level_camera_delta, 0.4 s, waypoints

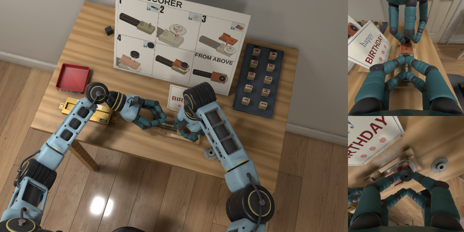R 48 1100 366, -10 99 -9, 69 0 -73, 21, tips 18 -19 130, 19 19 131, -19 7 127, -19 -5 127. L -44 1108 406, 85 47 -22, -26 0 -97, 0, tips 19 5 131, 19 -8 130, -19 -7 131, -19 6 130. Base. Camera 1964, 0 94 35, 100 0 0

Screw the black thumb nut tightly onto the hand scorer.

R497500519500631500485t500512495i500480492m500493497r500507496 L500503500500500501501t500498498i500503499m500506498r500497498 B500500500
